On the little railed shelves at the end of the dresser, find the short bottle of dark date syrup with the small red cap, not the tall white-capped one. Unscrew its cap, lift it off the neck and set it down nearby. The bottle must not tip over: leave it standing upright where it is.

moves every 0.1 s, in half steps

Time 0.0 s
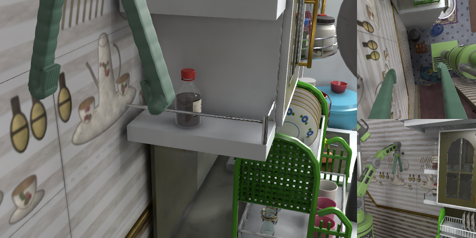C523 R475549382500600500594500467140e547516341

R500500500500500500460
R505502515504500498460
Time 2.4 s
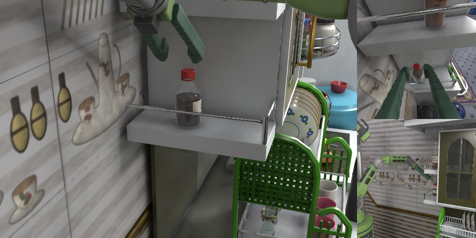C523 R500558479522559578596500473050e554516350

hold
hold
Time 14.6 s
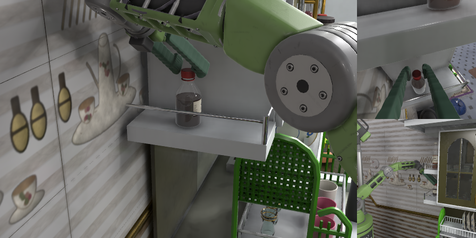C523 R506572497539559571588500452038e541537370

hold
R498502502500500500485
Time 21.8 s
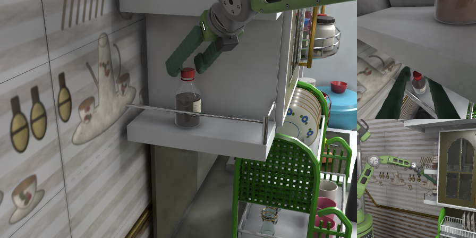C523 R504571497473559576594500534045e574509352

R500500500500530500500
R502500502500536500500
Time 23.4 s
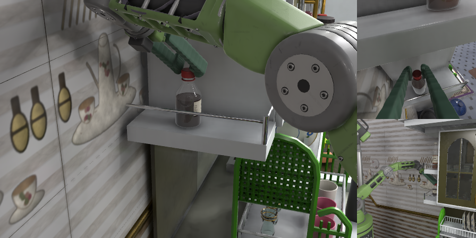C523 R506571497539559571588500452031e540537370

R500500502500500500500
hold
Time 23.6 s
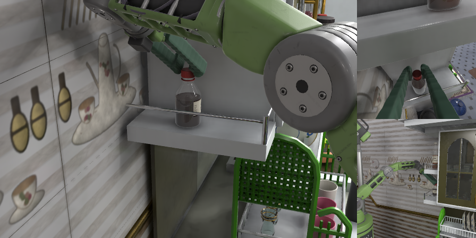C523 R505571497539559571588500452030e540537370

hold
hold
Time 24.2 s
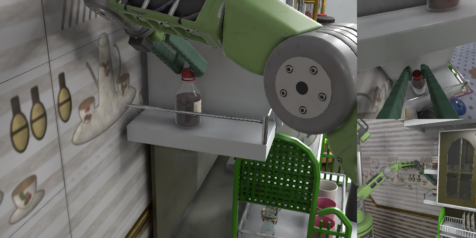C523 R505572497539558571588500452030e540537370

R499536506494484497500
R499536506494474499500
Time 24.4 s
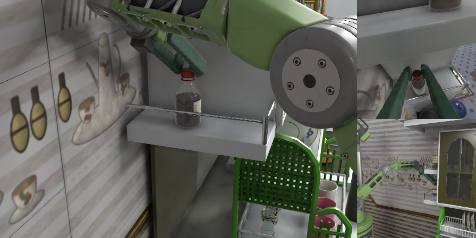C523 R505572497535558573590499457030e543533368

R499536506494466499500
R497538506494464499500
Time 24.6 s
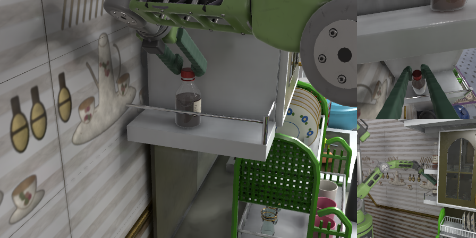C523 R505572497525558578595499469030e550525363

R497538506492464499500
R497538506492464499500
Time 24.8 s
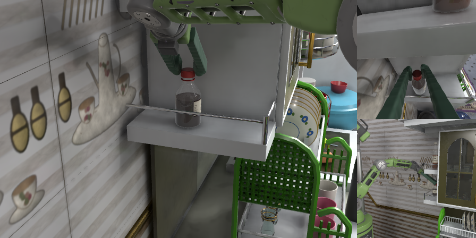C523 R505571497514558580599500483030e556519359

R497540506492462499500
R495540506492462497500
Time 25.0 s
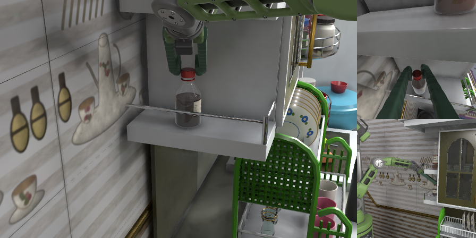C523 R505571497502558581600500498030e563514356

R496542504492464497500
R496542504494464497500
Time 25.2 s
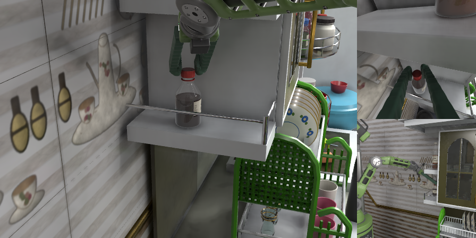C523 R504571497490559580599500513030e568511353

R494544503494464497500
R494544503494470497500
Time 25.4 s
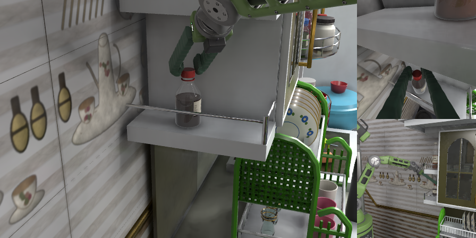C523 R504571497479559578596500526030e572509352

R496540502494476497515
R496522502496486500500
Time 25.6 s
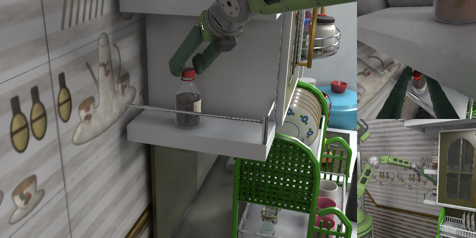C523 R504571497471559576594500535030e574509352

R496504500500496500500
R496500500
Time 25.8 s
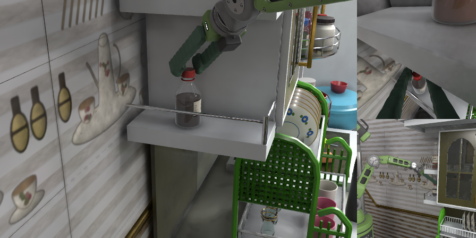C523 R504571497470559575593500537030e575508352

R496500500500502500500
R500500500500512502500
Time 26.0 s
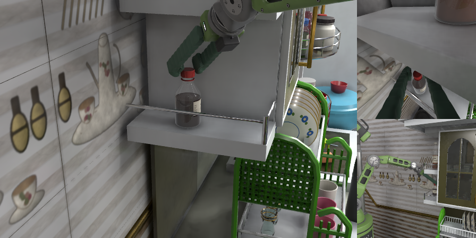C523 R503571497470559575593500537039e575508352

R502500500500522500500
R500500500500530500500
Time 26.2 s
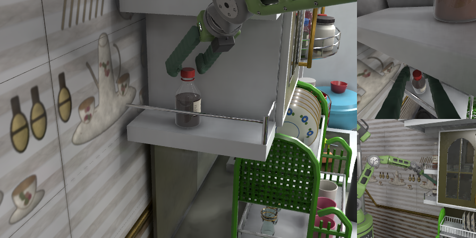C523 R504571497476559577596500529045e573509351

R502502502500536500500
R504500502500538500500
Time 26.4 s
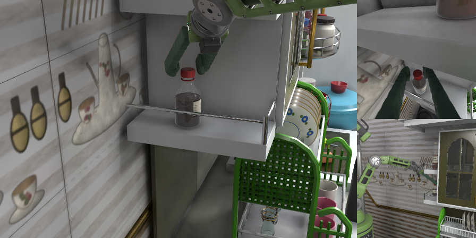C523 R504572497484559579598500520045e569510352

R504498500500538500500
R502498500502538500500
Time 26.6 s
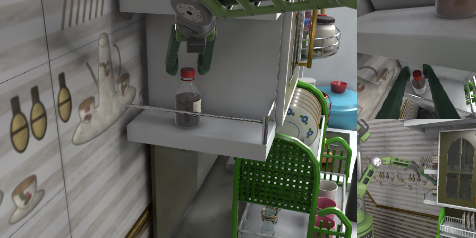C523 R504571497498559581600500502045e565513354

R502500500502538500500
R504502500500536498500
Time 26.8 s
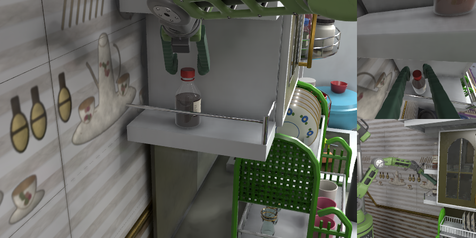C523 R505571497510559580599501488045e559516357

R504500500500536498500
R502500500500538500500
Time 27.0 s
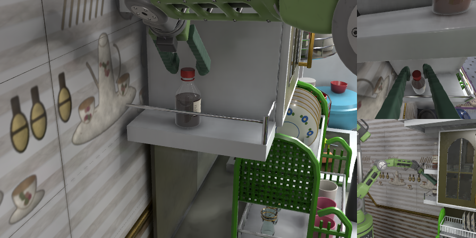C523 R505571497518559579597500478045e553522361

R502502500502536500476
R502502500502530498500
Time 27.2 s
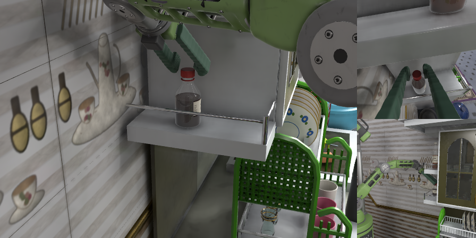C523 R505571497531559574592501461045e546529366

R502500498502522498500
hold
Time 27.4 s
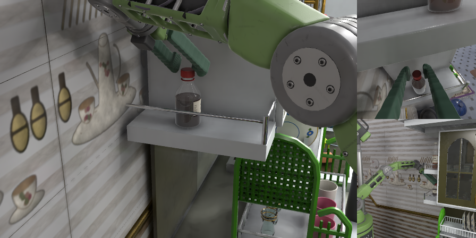C523 R505571497538559571588500453045e541536369

hold
R500500500500500500500
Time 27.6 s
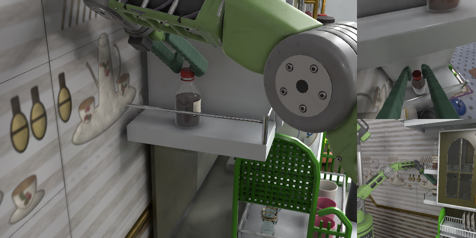C523 R505571497539558571588500452031e540537370

R500502500500500500488
hold
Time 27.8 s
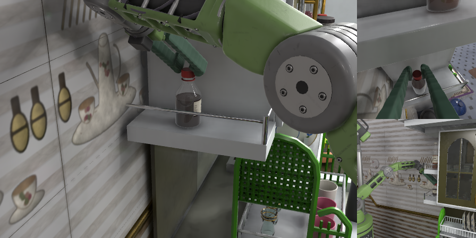C523 R505571497539558571588500452030e540537370

hold
hold
